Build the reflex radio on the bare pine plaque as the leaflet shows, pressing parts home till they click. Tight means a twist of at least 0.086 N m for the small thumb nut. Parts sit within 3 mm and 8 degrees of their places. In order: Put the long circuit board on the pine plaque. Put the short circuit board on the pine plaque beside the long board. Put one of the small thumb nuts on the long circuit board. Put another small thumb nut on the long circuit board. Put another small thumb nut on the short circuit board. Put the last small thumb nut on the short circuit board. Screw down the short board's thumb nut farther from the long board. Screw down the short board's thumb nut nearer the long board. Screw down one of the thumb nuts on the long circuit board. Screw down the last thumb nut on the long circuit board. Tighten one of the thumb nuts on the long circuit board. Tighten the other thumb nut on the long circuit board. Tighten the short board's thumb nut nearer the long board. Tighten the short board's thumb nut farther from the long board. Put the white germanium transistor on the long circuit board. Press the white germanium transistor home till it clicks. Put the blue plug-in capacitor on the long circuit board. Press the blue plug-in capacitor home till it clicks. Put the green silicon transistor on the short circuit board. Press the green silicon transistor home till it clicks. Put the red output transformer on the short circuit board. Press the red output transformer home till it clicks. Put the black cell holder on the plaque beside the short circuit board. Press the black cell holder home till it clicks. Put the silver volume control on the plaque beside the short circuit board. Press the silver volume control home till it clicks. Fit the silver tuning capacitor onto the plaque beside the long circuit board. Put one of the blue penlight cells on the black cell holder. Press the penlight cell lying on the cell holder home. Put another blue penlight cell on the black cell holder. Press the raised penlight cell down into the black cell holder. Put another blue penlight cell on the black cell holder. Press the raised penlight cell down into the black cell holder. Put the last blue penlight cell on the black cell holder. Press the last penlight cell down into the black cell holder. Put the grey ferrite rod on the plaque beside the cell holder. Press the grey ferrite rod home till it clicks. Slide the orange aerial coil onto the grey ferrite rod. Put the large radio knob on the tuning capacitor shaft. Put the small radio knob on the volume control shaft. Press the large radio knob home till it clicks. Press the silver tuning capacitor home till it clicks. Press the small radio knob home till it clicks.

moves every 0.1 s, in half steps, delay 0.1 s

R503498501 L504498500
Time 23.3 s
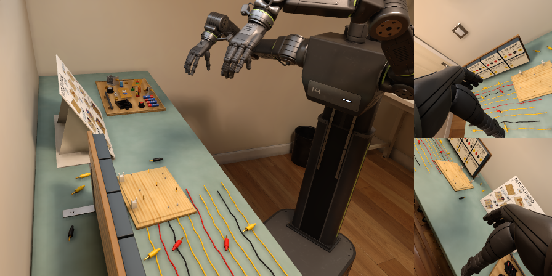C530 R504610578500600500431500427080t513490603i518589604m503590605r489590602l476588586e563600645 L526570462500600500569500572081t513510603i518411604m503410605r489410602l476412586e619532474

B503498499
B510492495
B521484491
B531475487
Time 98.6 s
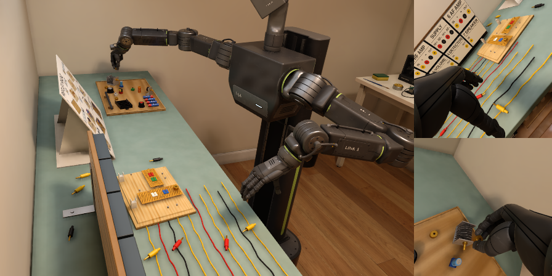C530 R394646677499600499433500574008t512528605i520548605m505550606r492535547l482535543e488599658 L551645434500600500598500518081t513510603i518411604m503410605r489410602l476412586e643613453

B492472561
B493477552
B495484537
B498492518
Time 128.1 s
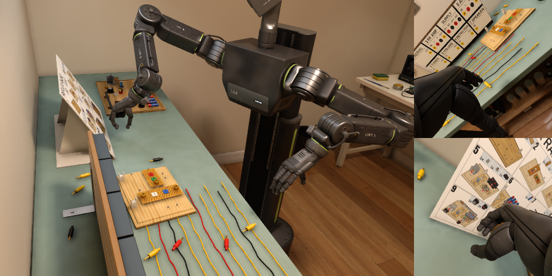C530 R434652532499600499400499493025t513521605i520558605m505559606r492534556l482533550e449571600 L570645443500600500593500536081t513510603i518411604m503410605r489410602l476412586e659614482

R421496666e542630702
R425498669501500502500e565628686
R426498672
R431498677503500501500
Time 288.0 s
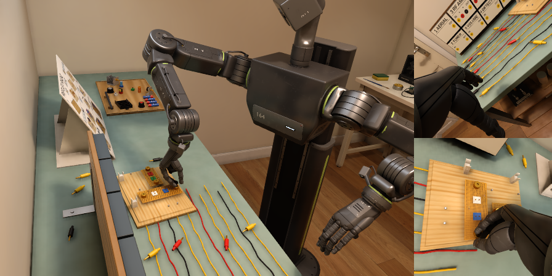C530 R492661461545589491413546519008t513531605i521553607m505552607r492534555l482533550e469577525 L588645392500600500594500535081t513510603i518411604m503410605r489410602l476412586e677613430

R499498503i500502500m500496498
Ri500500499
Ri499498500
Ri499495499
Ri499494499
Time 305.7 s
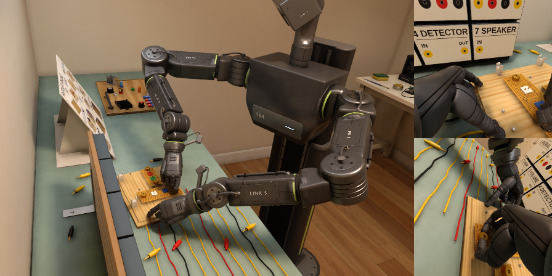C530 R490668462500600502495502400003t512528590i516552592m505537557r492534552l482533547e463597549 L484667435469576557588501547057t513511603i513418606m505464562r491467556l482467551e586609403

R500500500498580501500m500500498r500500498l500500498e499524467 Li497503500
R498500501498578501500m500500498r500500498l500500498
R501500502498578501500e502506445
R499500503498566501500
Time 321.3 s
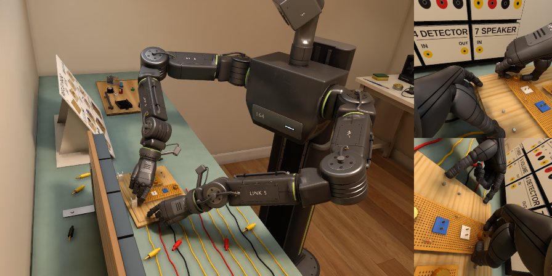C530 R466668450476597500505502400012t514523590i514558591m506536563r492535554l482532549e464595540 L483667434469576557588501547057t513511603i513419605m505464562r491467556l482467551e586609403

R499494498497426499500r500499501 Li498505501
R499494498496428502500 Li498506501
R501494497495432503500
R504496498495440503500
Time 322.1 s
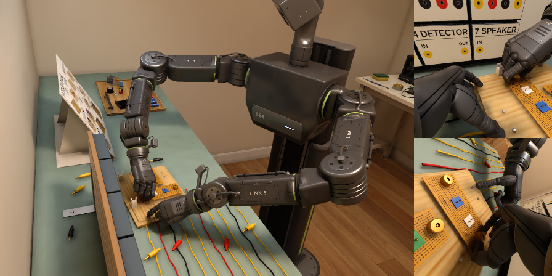C530 R466667449480597484563500422011t514523590i514557591m506536563r492534555l482532550e463599542 L483667434469576556588501547057t513511603i513419606m505464562r491467556l482467551e586609403

hold
Li497506501
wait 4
Li498505500
hold
Li498504500
Rt501504500i501495500
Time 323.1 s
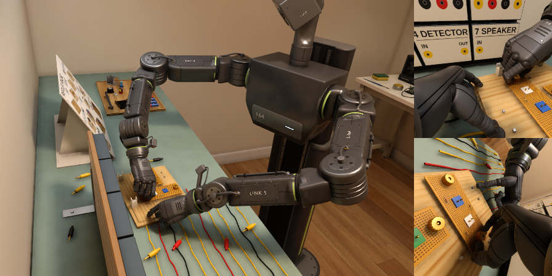C530 R466667449480597483564500423011t514523590i514557591m506536563r492534555l482532550e463599542 L483667434469576556588501547057t513511603i513419605m505464562r491467556l482467551e586609403

R504502498
R504502498502498499500 Li498505501
Rt500502500i500495500
R502502499500512500500t500502498i500496498m500500499 Li498506501
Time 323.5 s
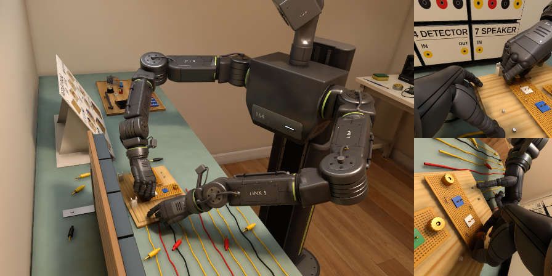C530 R466668449481597484565500424005t515526591i515552592m506536563r492534555l482532550e463600541 L483667434469576556588501547057t513511603i513419606m505464562r491467556l482467551e586609403

R500502500501536502500t502514492i503486491m500500498r500501498l500501498
R500502500501556502500t503523484i505479483m500500497r500500497l501500498
R501500502500568500500t504525483i506477482m500500497
R501500502499574498500t504527482i506476481m500500497r500500498l501501498e502474490 Li498505500
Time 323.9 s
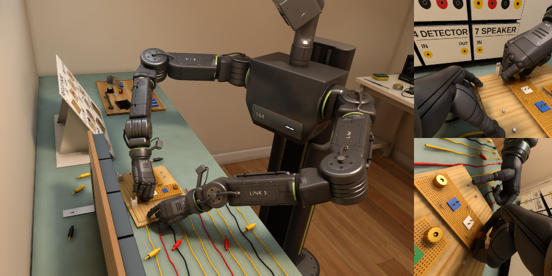C530 R466668449476597490545501411004t514527590i515551590m506536560r492534553l482533548e463594541 L484667435469576557588501547057t513511603i513419606m505464562r491467556l482467551e586609403

R501500502499576498500m500500497r500500498l501500498
R501500502497578499500t506526481i506475481r500500498
R500502500498578501500m500500497r500500498l500500498
R500500500496566502500 Li497506501
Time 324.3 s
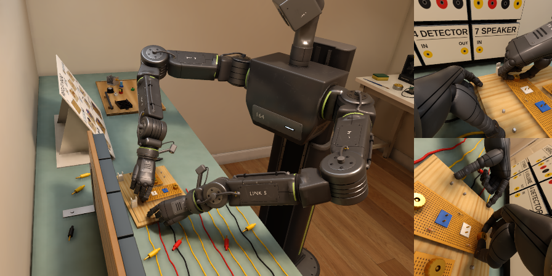C530 R466668449475597498511501401003t512528590i515551591m506536557r492534551l483533546e464594540 L483667434469576557588501547057t513511603i513419605m505464562r491467556l482467551e586609403

R500500500498544501500m500500497r500500498l500500498
hold
R500502500500510500500
Rt507526479i506475480m500501499r500501499l500501499
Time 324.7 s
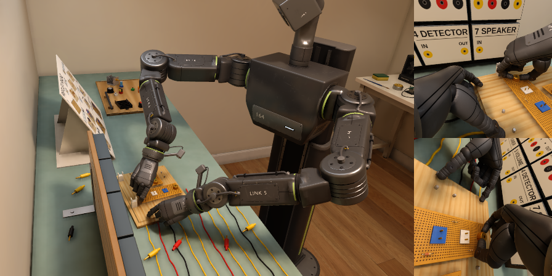C530 R466668449475597503488500401003t512528590i516551591m506536554r492534549l482533544e464597539 L483667435469576557588501547057t513511603i513419606m505464562r491467556l482467551e586609403

hold
Li498506501
hold
Rt504515491i503485492
Rt500499500i500499500
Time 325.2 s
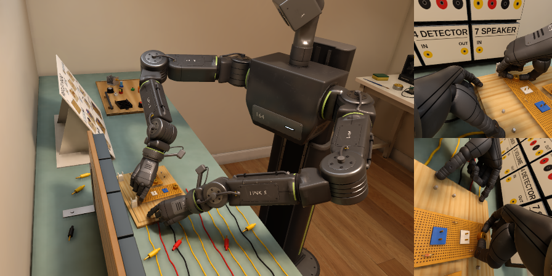C530 R466668449475597503487500401004t512528590i515551591m506537553r492535548l482534543e464598539 L483667435469576556588501547057t513511603i513419606m505464562r491467556l482467551e586609403

Ri500501500 Li498505500
Rt500498500i500502500
Rt500498500i500503500 Li498504500
Rt500498500i500503500
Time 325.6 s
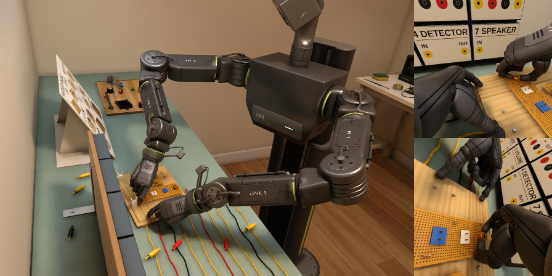C530 R466668449475597504486500401007t512526591i515552591m506537553r492535548l482534543e464598539 L483667434469576556588501547057t513511603i513419606m505464562r491467556l482467551e586609403

Rt500496500i500505500
Rt500497500
R501498502500492500500 Li498505501
R501498502499480498500i500501500
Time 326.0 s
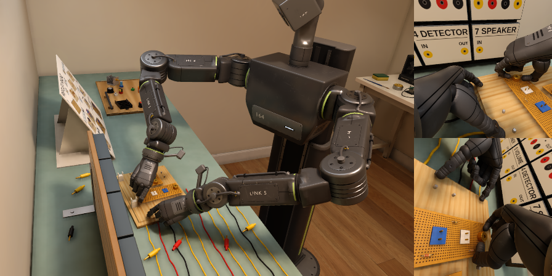C530 R466668449475597504486500401013t512522591i515557591m506537553r492535548l482534543e464598539 L483667434469576557588501547057t513511603i513419606m505464562r491467556l482467551e586609403

R501498502501462497500
R503498501501444497500t501500500i500499500m500499503r500500502l500499502
R503496501501432497500m500500505l500498502
R500496500499426498500t501500500m500500505r499501503l500499504
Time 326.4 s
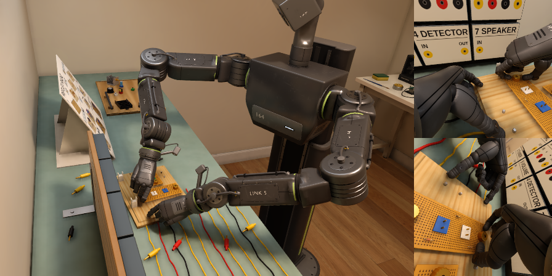C530 R467668450476597498513502401012t513522591i515557591m506537556r492534550l482533545e463595541 L483667434469576556588501547057t513511603i513419606m505464562r491467556l482467551e586609403

R497494499497426499500i499499501m500500504r500500503 Li498504500
R497494499496428502500t501501500m500499503r500500503
R499494498495434503500m500499503l500500502
R502496499495444503500m500500502r500500502
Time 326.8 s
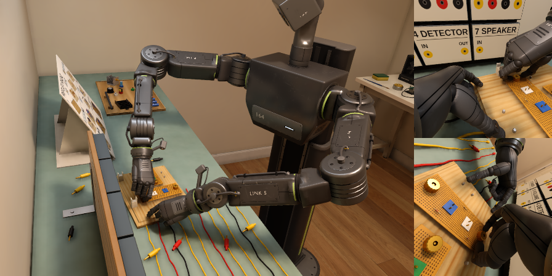C530 R466668449478597490545501411012t513522591i514556592m506536560r492535553l482533548e463594541 L483667434469576556588501547057t513511603i513419606m505464562r491467556l482467551e586609403

R503496501496458502500m500500502
Rl501500501
Rr500500501 Li497504501
Rl500500501
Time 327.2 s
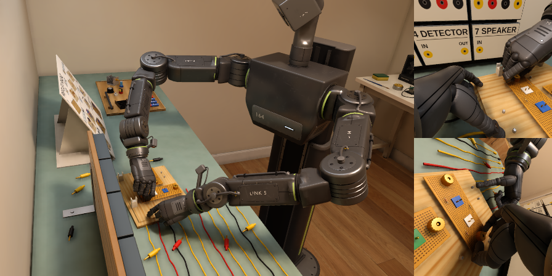C530 R466667449480597484564500423011t514523591i514556592m506536562r492535554l482533549e463599542 L483667434469576556588501547057t513511603i513419606m505464562r491467556l482467551e586609403

Rr500499501
hold
R502500499
Li497502500
hold
Li497501499
Li497500499
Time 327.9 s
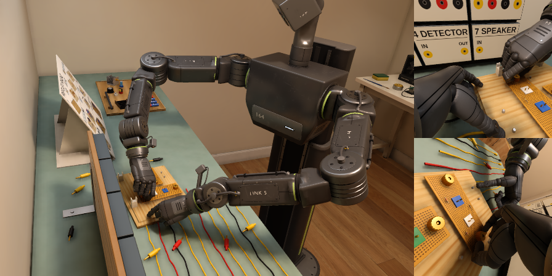C530 R466667449480597483564500423011t514523591i514556592m506536562r492534555l482533550e463600542 L483667435469576557588501547057t513511603i513419606m505464562r491467556l482467551e586609403

Li497499499
hold
R503498501
R503490501
R502482499e499486498 L503506501501500497500i498501500
hold
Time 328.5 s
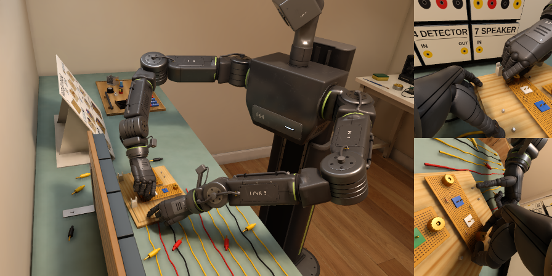C530 R466667449480597483564500423011t514523591i514556592m506536562r492534555l482533550e463599542 L484667435469576557588501547057t513511603i513418605m505464562r491467556l482467551e586609403

R501494497
R502508499
R502518499
hold
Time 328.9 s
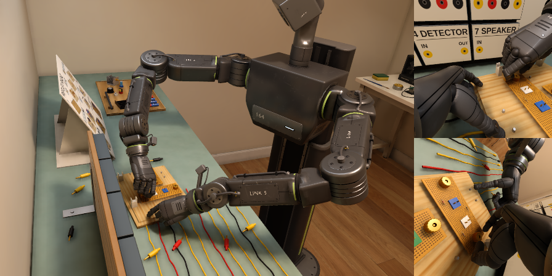C530 R466666449480597483564500423011t514523591i514556592m506536562r492534555l482533550e463598542 L484667435469576557588501547057t513511603i513418606m505464562r491467556l482467551e586609403

R502510499
hold
hold
hold
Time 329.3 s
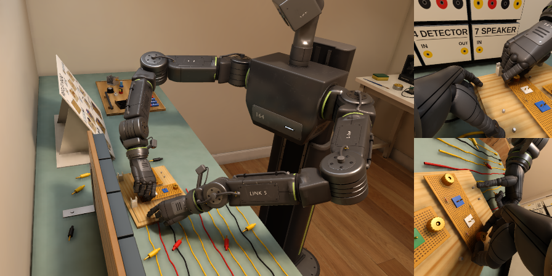C530 R466668449480597483564500423011t514523591i514556592m506536562r492534555l482533550e463599541 L484667434469576557588501547057t513511603i513419606m505464562r491467556l482467551e586609403

hold
Rt501502500i500498500
Rt501505500i501495500
Ri501495500
Ri500495500
Rt500498500i501495500
Rt501507496i502491495m500500499r500500499
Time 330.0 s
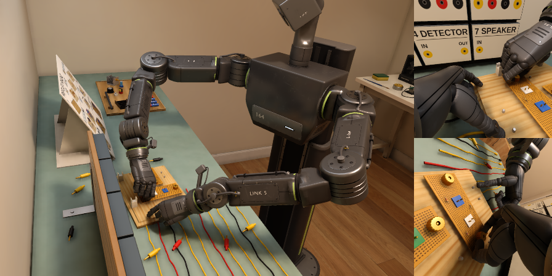C530 R466668449480597483564500423005t515526591i515551592m506536562r492534555l482533550e463599541 L484667434469576557588501547057t513511603i513419606m505464562r491467556l482467551e586609403

Rt502518489i504482487m500500498r500500498l501501498 Li497501500
R501500502t504527481i506477479m500500497r500500497
R501500502500502500500m500500497
R501500502500520500500t504528480i506475478m500500497r500500498l500500498
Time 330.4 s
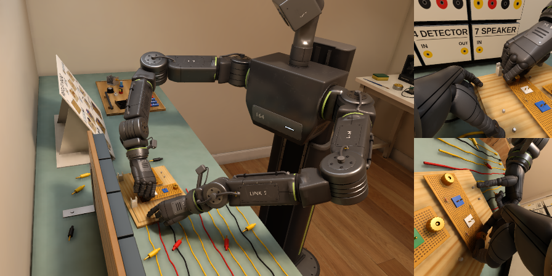C530 R466668449480597483564500423004t514527590i515550592m506536560r492534553l482533548e463599541 L484667434469576557588501547057t513511603i513419606m505464562r491467556l482467551e586609403

R500500500502542499500m500500497r500500498l500500498
R500502500502562499500r500500498e502452490
R500502500500570500500t505524483i506475480m500500497r500500498l500500498 Li498500499
R503502501500574500500t507526480i507473478r500500498
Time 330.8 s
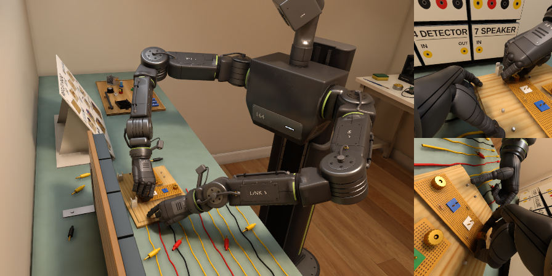C530 R466668449477597489546501411003t512528591i515551592m506536557r492534551l482533546e463595541 L484667435469576557588501547058t513511603i513418606m505464562r491467556l482467551e586609403

R500502500500576500500m500500497r500500498l500501498
R500502500498578501500t508526479i506474478m500501498r500501498
R500502500498578501500l500501498 Li497502500
R498500501498560501500 Li497503501
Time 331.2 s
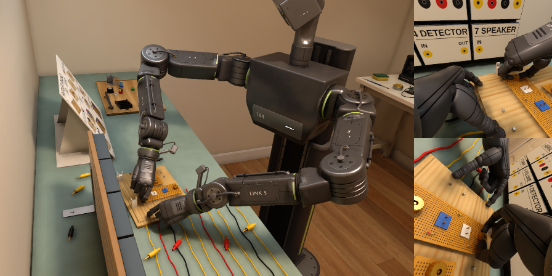C530 R466668449475597499508501400003t510528591i516551592m506537554r492534548l482534544e464593540 L484667435469576557588501547058t513511603i513418605m505464562r491467556l482467551e586608403

R498500501498538501500 Li497504501
R498500501t511526479i506474479m500501499r499501499
hold
Li497504500
